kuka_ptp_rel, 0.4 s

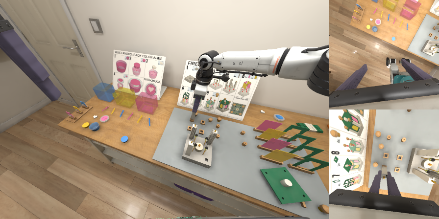R joints 102 25 -116 70 -72 75 -28, 570 -187 115, 0 0 -100, -93 37 0, 20. L joints 156 57 -118 108 -49 108 -121, 331 290 403, 0 0 -100, 18 -98 0, 128. Torso joints 372. Base. Camera 151 -3 542, 70 -3 -72, -4 -100 0

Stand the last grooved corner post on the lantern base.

R: PTP_REL {A1 8.97, A2 3.28, A3 0.38, A4 7.33, A5 3.59, A6 5.11, A7 6.89}
R: GRIP(12.0)
L: PTP_REL {A1 -0.02, A2 -0.04, A3 0.00, A4 0.04, A5 0.01, A6 -0.05, A7 0.05}
